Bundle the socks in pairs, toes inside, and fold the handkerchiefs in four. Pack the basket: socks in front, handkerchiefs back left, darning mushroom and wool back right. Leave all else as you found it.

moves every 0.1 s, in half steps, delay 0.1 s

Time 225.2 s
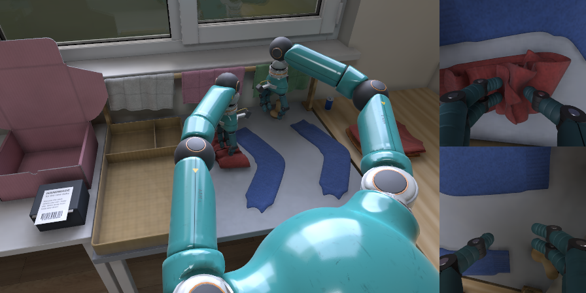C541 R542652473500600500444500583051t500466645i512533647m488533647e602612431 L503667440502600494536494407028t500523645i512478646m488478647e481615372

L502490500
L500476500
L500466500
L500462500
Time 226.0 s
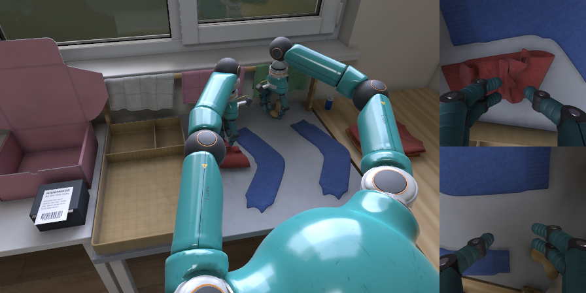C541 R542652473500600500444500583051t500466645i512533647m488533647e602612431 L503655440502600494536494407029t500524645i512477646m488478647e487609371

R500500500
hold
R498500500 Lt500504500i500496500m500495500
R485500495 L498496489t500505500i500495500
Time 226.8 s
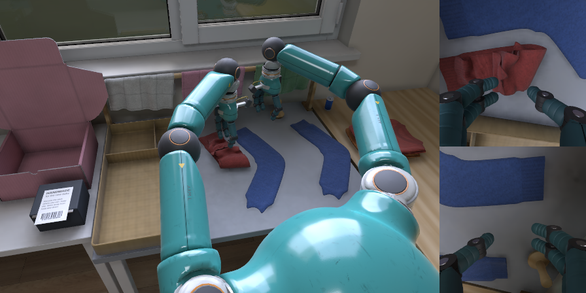C541 R535652471500600500444500583051t500466645i512533647m488533647e597612432 L501653434501600496536496407039t500528645i512473646m488473647e473606370

R422500481e437498504 L486486437504498503500
R424504483e435502501 L488488437504496501500
R424508483500502500500 L490490438500492500500
R424510483 L491492436498490500500e450482469
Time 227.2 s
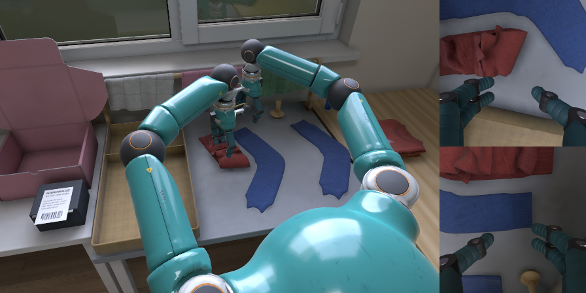C541 R518652467500600500445500584051t500466645i512533647m488533647e584611432 L499650421500600500539500408051t500535645i512467646m488467647e455603363

R424512483500504500500 L488494437498488500500
R424512483 L488494437500488500500
R424514483502502500500 L488494437498488498500
R432510484502502500500 L489494443498490500500
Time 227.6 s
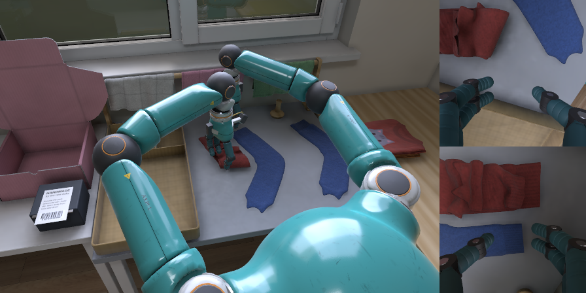C541 R501655463501600499447501585051t500466645i512533647m488533647e568612430 L496649407500600500547500412052t500535645i512466646m488466647e444600356

R445508487 L491496454498492500500
R463506492500502500500 L495498469500494500500
R482504497
L500500498
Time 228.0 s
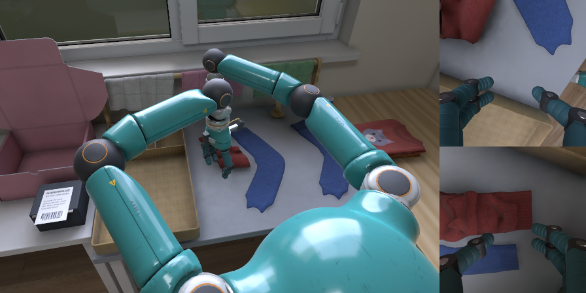C541 R491657461501600500448501586051t500466645i512533647m488533647e556613427 L494648398500600500552500415052t500535645i512466646m488466647e437599351

hold
hold
R507498485500504500500t500508500i500495500m500495500 L487498492
R515498468500508500500t500510500 L475496482
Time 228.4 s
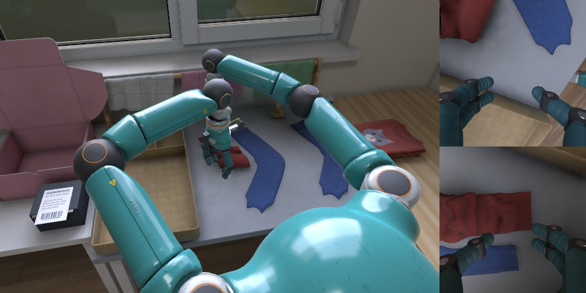C541 R491657460501600500449500586051t500466645i512533647m488533647e555613426 L494648398500600499552499414052t500535645i512466646m488466647e437599351

R522496455500510502500t500505500i500495500m500495500 L464494474
R523496447500512502500t500505500i500494500m500495500e548496516 L459494469
R524496443500512500500i500494500m500495500e545490512 L455494468
R524498441500512500500t500501500i500499500m500499500 L455494468
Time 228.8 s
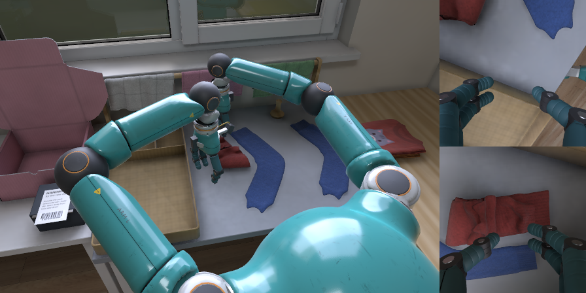C541 R495656450500600500456500590036t500474646i512527647m488527647e565613430 L486647392500600500552500415052t500535645i512466646m488466647e431599345

R524502443498512500500t500507498i500495499m500495499 L455494468
R524504443498512500500t500501500i500498500m500498500 L455492468
R524508443498510500500 L455494468e471496455
R523510445498510500500 L455494468e473494453
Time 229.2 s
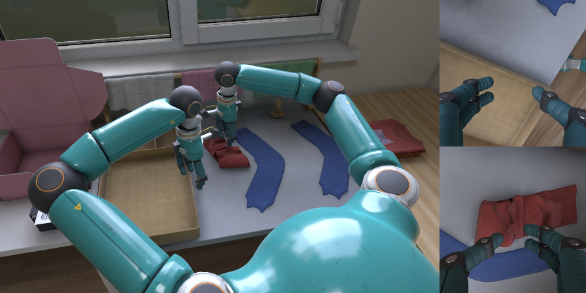C541 R501656438500600500464500593028t500478645i512523647m488524646e573613432 L476645385500600500552500414052t500535645i512466646m488466647e423599335

R523516449498510500500 L455494468
R519524457500508500500t500499500 L455494468
R513538470500506500500 L455494468
R507548481 L456494470
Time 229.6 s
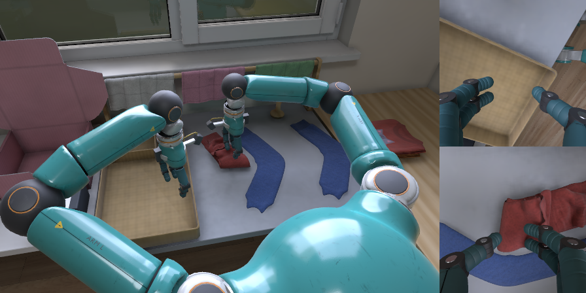C541 R506661427500600500470500595030t500476645i512523647m488524647e579614432 L466644378500600500552500414052t500535645i512466646m488466647e417599325

R504546490 L464494476
R501536496 L473496481
R500522498 L486498489
hold
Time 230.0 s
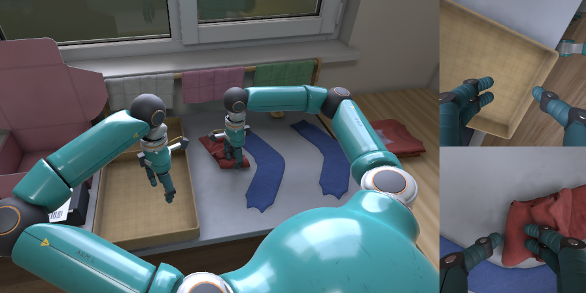C541 R506669425501600500471500596030t500476645i512523647m488523647e580619433 L459643373500600500552500415052t500535645i512466646m488466647e413600316

hold
R500502500
Ri500501500
hold
R500504500
hold
R500506500
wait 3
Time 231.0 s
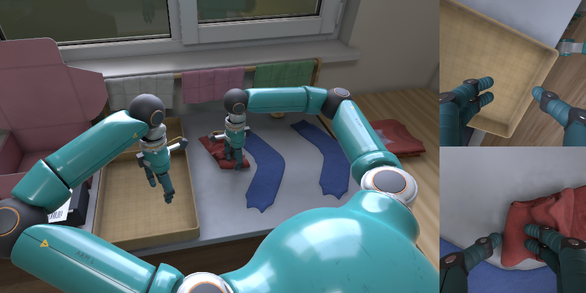C541 R506670425500600500471500596030t500476645i512523646m488523646e580619433 L459643373500600500552499414052t500535645i512466646m488466647e413600316

R500506500
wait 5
R500506500t500502500i500499500m500499500
R500506502t500508498i500494499m500494499
Rt500501500i500499500m500499500
R500506502t500510497i500492498m500492498
R498506502t500501501i500498501m500498501
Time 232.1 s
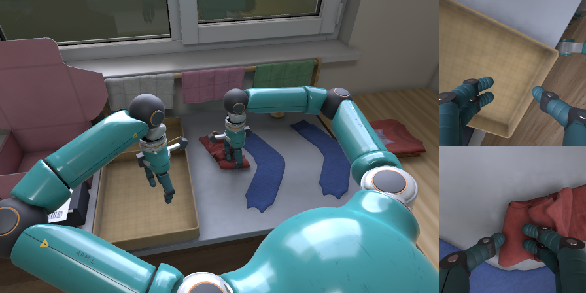C541 R506670426500600501471500596024t500480645i512521646m488521646e580619433 L459643373500600499552499414052t500535645i512466646m488466647e413600316

R498506502t500502501i500497501m500497501
R500506502t500501501i500498501m500498501
R500506502t500502501i500497501m500497501
R499506504t500512495i500492497m500492497
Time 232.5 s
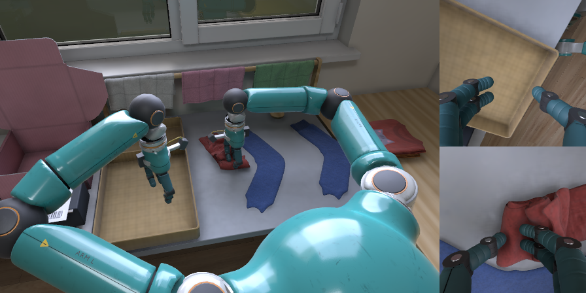C541 R506670426500600500471500596017t500483645i512517646m488517646e580620433 L459643373500600500552500414052t500535645i512466646m488466647e413600316

Rt500524488i500482493m500482493
R500506502t500530482i500476489m500476489
R500506502t500522486
R500504502t500520488
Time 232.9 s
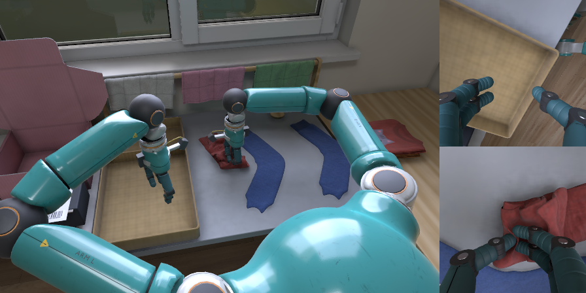C541 R506671427500600500471500596000t500496640i512507643m488508643e580620433 L459643373500600499552499415052t500535645i512466646m488466647e413600316

R499504504
R499506504
Ri500483492m500482492
hold
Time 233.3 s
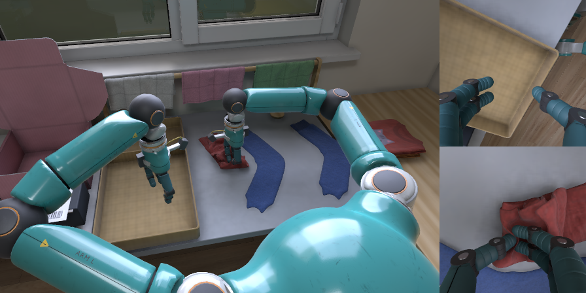C541 R506671427500600500471500596000t500496641i512507643m488507643e580620433 L459643373500600500552500414052t500535645i512466646m488466647e413600316

hold
R499492504500498500500t500521487m500482491
R497480506i500483491
R497468508500498500500
R494460509500496500500i500482491
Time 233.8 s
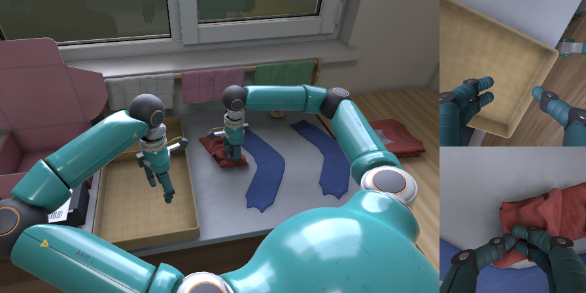C541 R505668428500600500470500595000t500496641i512507643m488507644e580619433 L459643373500600499552499415052t500535645i512466646m488466647e413600316

R493458515500494500500
R491464519500494500500
R488466524500494500500t500521486m500481490
R487470528500492500500
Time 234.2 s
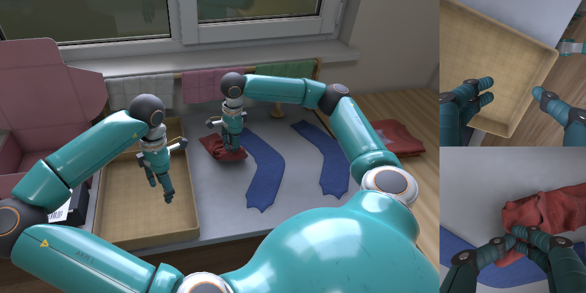C541 R504660431500600500466500594000t500496641i512506644m488507644e578616433 L459643373500600499552499415052t500535645i512466646m488466647e413600316

R485476532498490500500
R482482534496490497500
R482488535496490497500
R480492537496490497500
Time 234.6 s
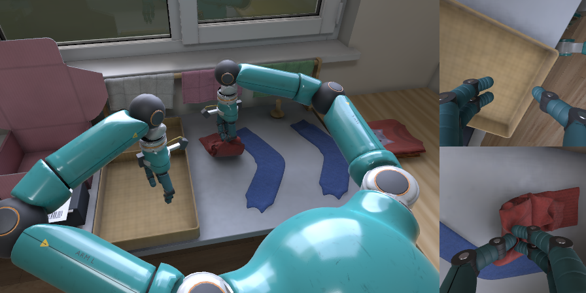C541 R500655438501600498459503591000t500496641i512506644m488507644e573614432 L459643373500600499552499414052t500535645i512466646m488466647e413600316

R479498539494490497500
R479504539494490497500
R482512537496490497500
R482516535496490497500
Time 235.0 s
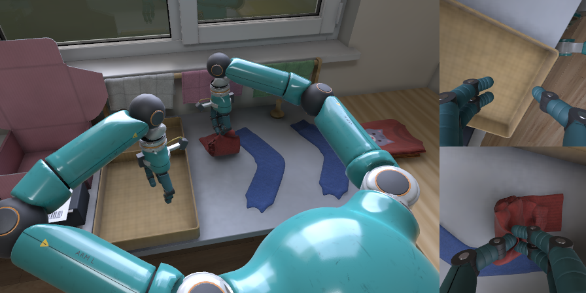C541 R496655447504600494453507588000t500496641i512506643m488507644e565614430 L459643373500600499552499414052t500535645i512466646m488466647e413600316

R480520535494492497500
R480522533494494497500
R483526530496494497500
R486530526498494498500
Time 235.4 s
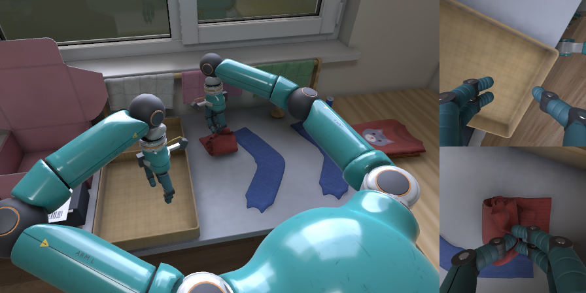C541 R492659454506599489448512584000t500496641i512506643m488507644e554615426 L459643373500600499552499415052t500535645i512466646m488466647e413600316

R488526520498496500500
R491520515498498500500
R496510510
hold
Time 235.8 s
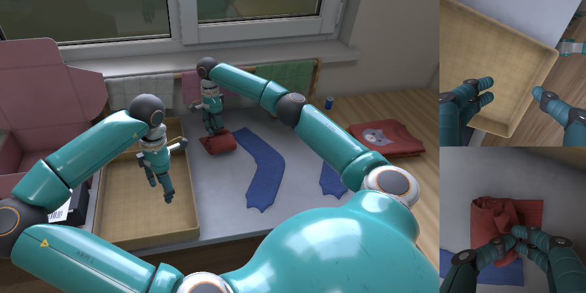C541 R489665458507599488446514583000t500496641i512506643m488507644e546617423 L459643373500600499552499414052t500535645i512466646m488466647e413600316

R500500500
hold
hold
hold
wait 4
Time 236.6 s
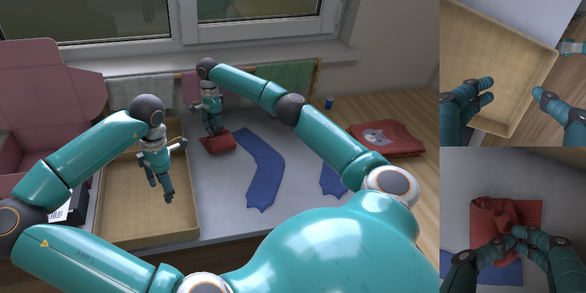C541 R489665458507599488446514583000t500496641i512506643m488507644e546617422 L459643373500600499552499414052t500535645i512466646m488466647e413600316

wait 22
R497502506
R494504509502500500500
R492508511504498503500
R492510513506500503500
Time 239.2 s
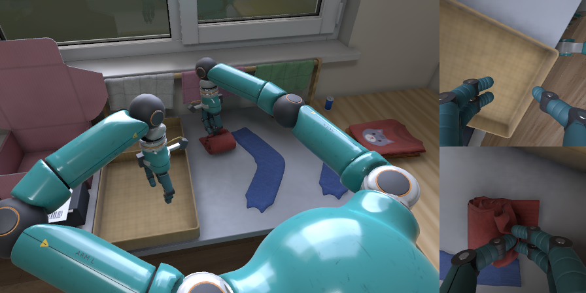C541 R488665459507599489446513583000t500496641i512506643m488507644e544617421 L459643373500600499552499415052t500535645i512466646m488466647e413600316

R492512513504500503500
R492514511504500503500
R494512509
R497510508502500500500
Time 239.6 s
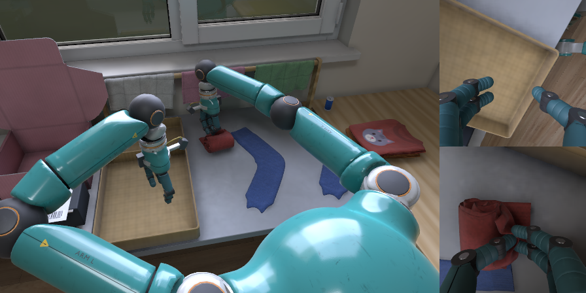C541 R487668462505600492445510583000t500496641i512506643m488507644e542618420 L459643373500600499552499415052t500535645i512466646m488466647e413600316

hold
hold
hold
hold
R500500502t500520488i500483492m500482492
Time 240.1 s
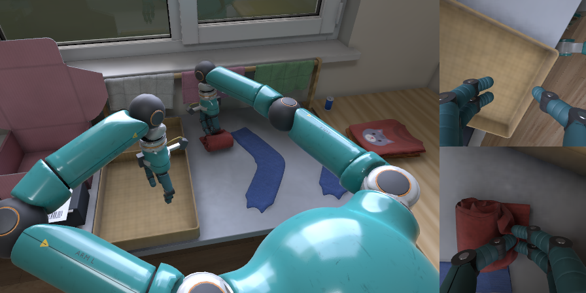C541 R486669463505600492445509583000t500496641i512506643m488507644e540619419 L459643373500600499552499414052t500535645i512466646m488466647e413600316

R500498502t500510495i500492497m500491496
Rt500496502i500503501m500502501
R500498502t500488504i500510503m500509502
R500498502t500485504i500512502m500511502
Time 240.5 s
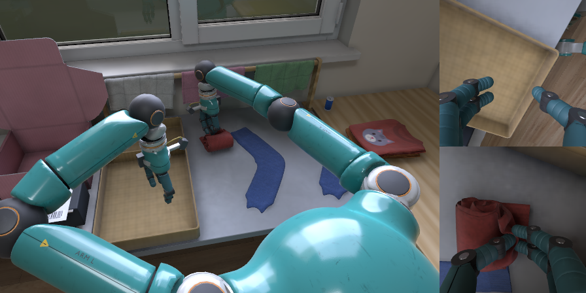C541 R486668463505600492445509583000t500494642i512508645m488508645e540618419 L459643373500600499552499414052t500535645i512466646m488466647e413600316

R498496500t500487504i500509502m500509502
Rt500492501i500507501m500506501
R500498502m500504500
R500498502t500497500i500504500m500504500
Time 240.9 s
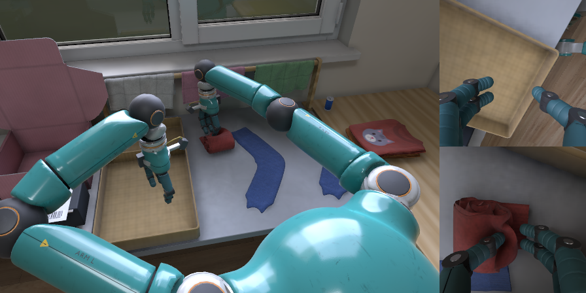C541 R486668463505600492445509583021t500480646i512518647m488518647e539618418 L459643373500600499552499414052t500535645i512466646m488466647e413600316

Rt500498500i500502500
R500498500
R500496502
R500486500
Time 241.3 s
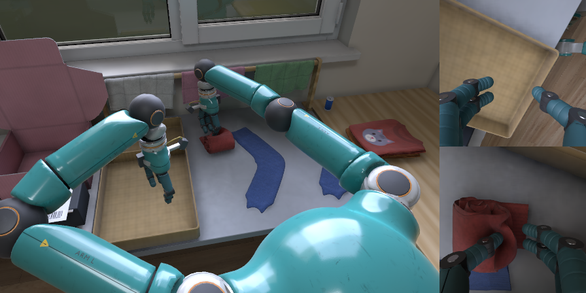C541 R486667463505600492445509583026t500478646i512521647m488521647e538618417 L459643373500600499552499414052t500535645i512466646m488466647e413600316

R500472498
R502460498
R502458498e479474478
R500472498e485482483
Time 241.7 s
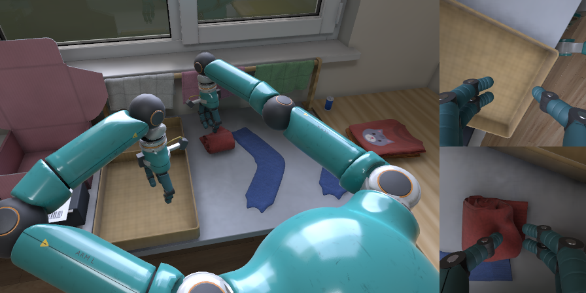C541 R486661463505600492445509583026t500478646i512521647m488521647e535615415 L459643373500600499552499415052t500535645i512466646m488466647e413600316

hold
hold
hold
R500500500
hold
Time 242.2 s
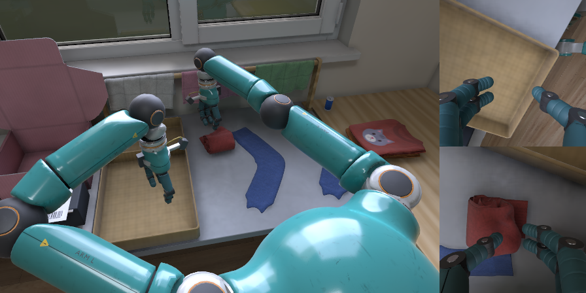C541 R486659463505600493445509583026t500478646i512521647m488521647e533612413 L459643373500600499552499414052t500535645i512466646m488466647e413600316

Rt500498500i500502500m500502500
Rt500489500i500511500m500510500e514500513
R500498500502500500500t500481500i500519500m500518500e528502525
R501494496502500502500t500475500i500525500m500525500e548498540
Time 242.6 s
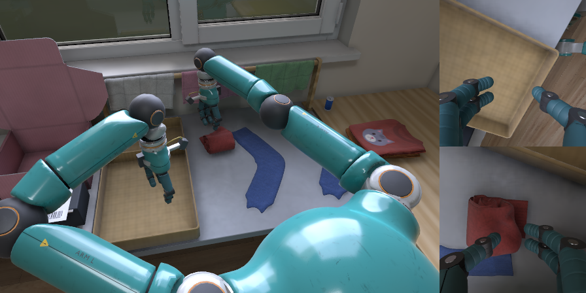C541 R486658463505600493445509583037t500472646i512526647m488526647e533612413 L459643373500600499552499414052t500535645i512466646m488466647e413600316

R505494493502500502500t500474500i500526500m500526500
R506492491502500502500
R506494491502500502500i500511499
R505494493502500502500
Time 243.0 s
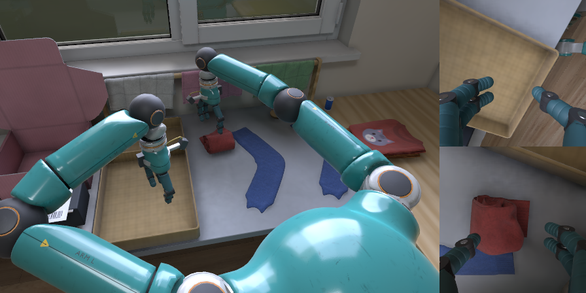C541 R487657461503600495445506583091t500445646i512553647m488553647e543612420 L459643373500600500552500414052t500535645i512466646m488466647e413600316

R505494493504500503500
R504494490
R506494491502500502500
R506492491502500502500
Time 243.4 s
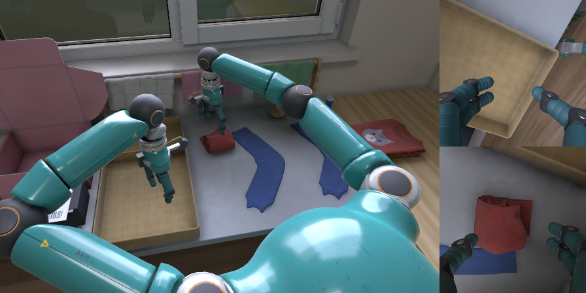C541 R488656459502600497445504583095t500443646i512556647m488555647e550612424 L459643373500600500552499415052t500535645i512466646m488466647e413600316

R505492493
R503492492502500500500
R504494490504500501500
R503494492
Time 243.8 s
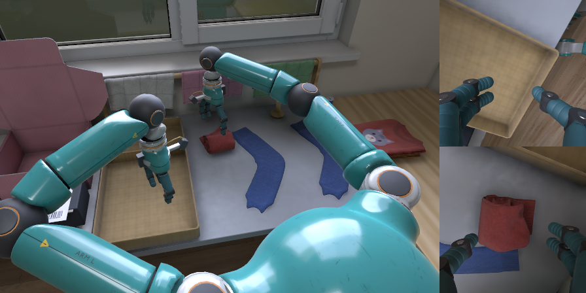C541 R489654458501600499445502583095t500443646i512556646m488555647e554611425 L459643373500600499552499415052t500535645i512466646m488466647e413600316

R505496495502500502500
hold
hold
hold
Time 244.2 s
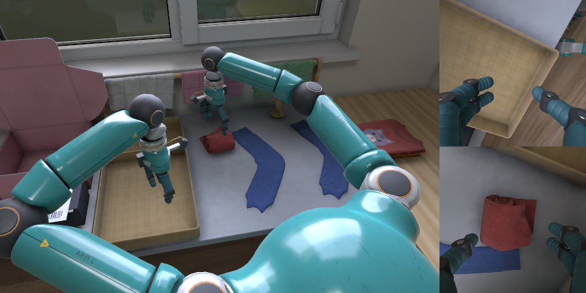C541 R490653457500600500445500584095t500443646i512556646m488555647e557611427 L459643373500600499552499415052t500535645i512466646m488466647e413600316

Rt500494500i500506500m500507500
R500506498500504500500t500488500i500513500m500514500
R500510498500506500500t500488500
R502512498500506500500
R502512498500504500500
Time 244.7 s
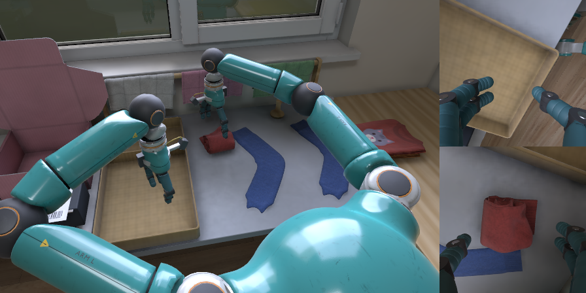C541 R490655456500600500447500585119t500432646i512567647m488568647e557611427 L459643373500600499552499414052t500535645i512466646m488466647e413600316

R500512498500506500500
R500510498500506500500
R500510498500506500500
R500510498
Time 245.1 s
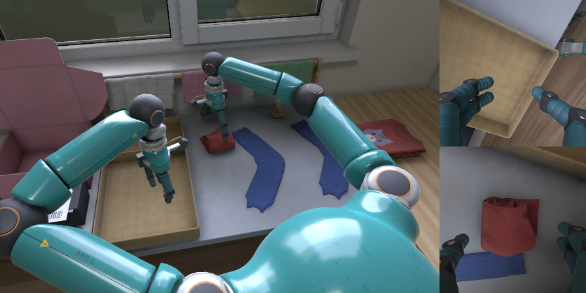C541 R490657456500600500451500587122t500430646i512569647m488569647e558613428 L459643373500600499552499414052t500535645i512466646m488466647e413600316

R500512498500504500500
R502512498500506500500
R502512498
R500510498500504500500
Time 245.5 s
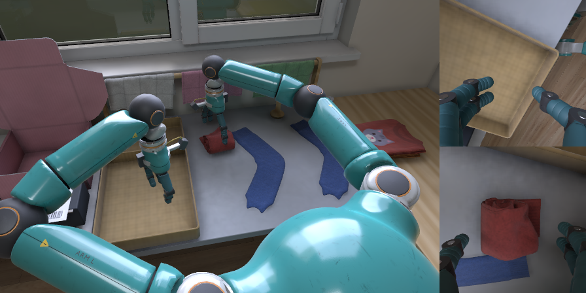C541 R490660456500600500454500589122t500430646i512569647m488569647e559614428 L459643373500600499552499414052t500535645i512466646m488466647e413600316

R500510498
R500512500500502500500
R500512500500502500500
R500512498500502500500
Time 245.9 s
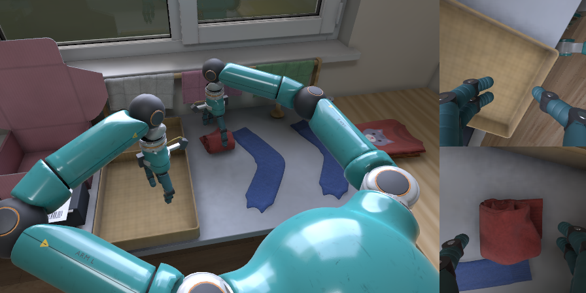C541 R491662455500600500456500590122t500430646i512569647m488569647e559615428 L459643373500600499552499414052t500535645i512466646m488466647e413600316

R500512498
R500512500500502500500
R500510500
R500510498
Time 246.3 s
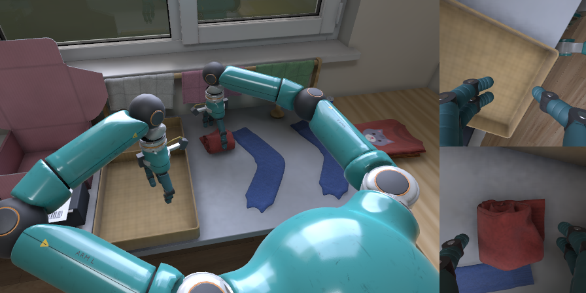C541 R491665455500600500457500590122t500430646i512569647m488569647e560617429 L459643373500600499552499415052t500535645i512466646m488466647e413600316

R500510498
R500512500500502500500
R500512500
R500512500
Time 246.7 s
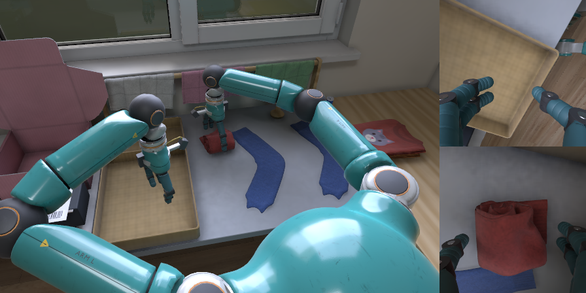C541 R491667455500600500458500591122t500430646i512569647m488569647e560618429 L459643373500600499552499414052t500535645i512466646m488466647e413600316

R500512500
R500512500500502500500
R500510498
R500510498
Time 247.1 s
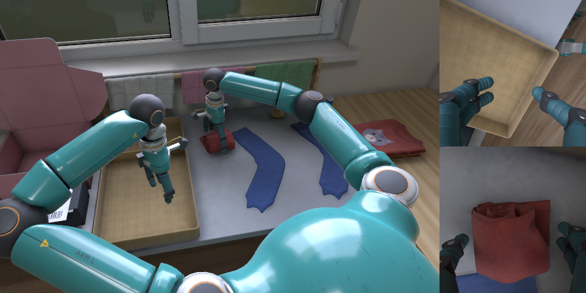C541 R491669455500600500459500591122t500430646i512569647m488569647e560619429 L459643373500600499552499414052t500535645i512466646m488466647e413600316

R502512500500502500500e504498501
R502512500
R500510500
R500512500
